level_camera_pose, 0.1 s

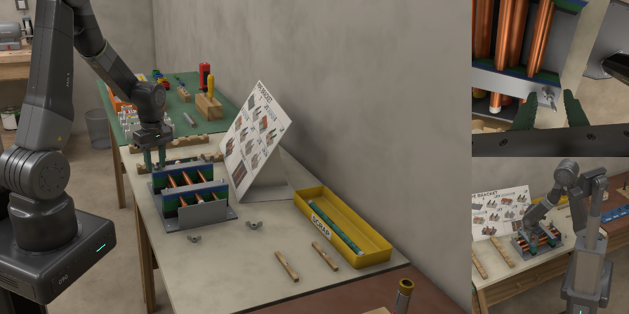R -235 620 1173, 1 100 0, -75 1 -66, 36. Base. Camera 724, 1 45 89, 100 -2 0
R441655543501600500425501434036 B500500500

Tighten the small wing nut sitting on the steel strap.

hold
